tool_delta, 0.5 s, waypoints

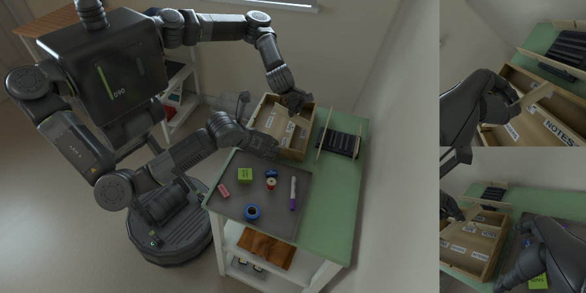R 96 599 569, 6 70 71, 91 26 -33, 96, tips 15 -12 123, 21 106 124, 4 106 125, -13 107 122, -28 104 102. L 244 647 740, -3 100 2, -75 -1 -66, 0, tips 16 -40 125, 22 -55 124, 5 -55 126, -10 -40 66, -21 -39 59. Base. Camera 1565, -4 74 67, 100 5 0

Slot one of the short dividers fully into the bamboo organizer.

R500500500 L447533519496498450499t501488496i499506498m500505498r500500500l500500500 B500500500
